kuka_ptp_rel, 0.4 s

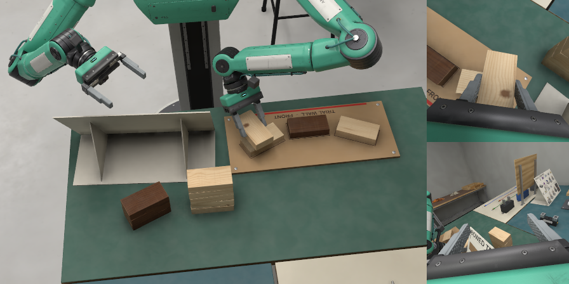R joints 17 42 -6 140 -117 52 5, 506 -164 370, 66 73 -15, 74 -67 -4, 110. L joints 82 31 -116 134 -142 102 137, 442 163 98, 54 30 -79, 48 -88 0, 60. Torso joints 671. Base. Camera 1594 70 1516, -62 -1 -79, 5 100 -5

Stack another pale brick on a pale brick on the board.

R: PTP_REL {A1 -0.14, A2 -0.03, A3 -0.04, A4 -0.02, A5 -0.06, A6 -0.09, A7 -0.11}
L: PTP_REL {A1 -0.67, A2 -0.20, A3 -0.98, A4 -0.57, A5 -1.38, A6 -0.14, A7 0.41}
L: GRIP(48.0)
SET_torso({t1 0.9})
